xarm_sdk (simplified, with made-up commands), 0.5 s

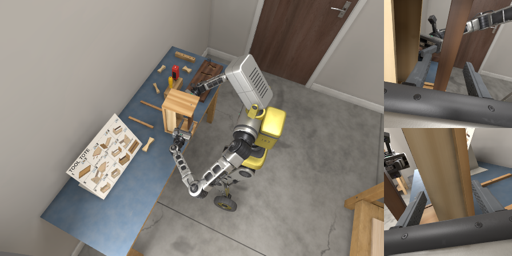R 509 -89 129, 34 94 0, 94 -34 0, 78. L 401 56 175, 3 -100 0, -100 -3 0, 56. Base. Camera 94 834 1473, 18 -49 -85, -93 -38 3
right.set_servo_cartesian([509.0, -88.6, 129.0, 102.8, -89.7, 147.1])
right.set_gripper_position(606)
left.set_servo_cartesian([401.4, 56.5, 175.4, -2.5, -89.9, 94.2])
left.set_gripper_position(429)
base.move(0.0, 0.0, 0.0)

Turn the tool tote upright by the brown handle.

right.set_servo_cartesian([466.1, -164.4, 157.3, 87.7, -89.8, 162.2])
left.set_servo_cartesian([403.1, 7.2, 175.3, -129.8, -89.6, 221.2])
left.set_gripper_position(359)
base.move(0.0, -0.1, 0.0)
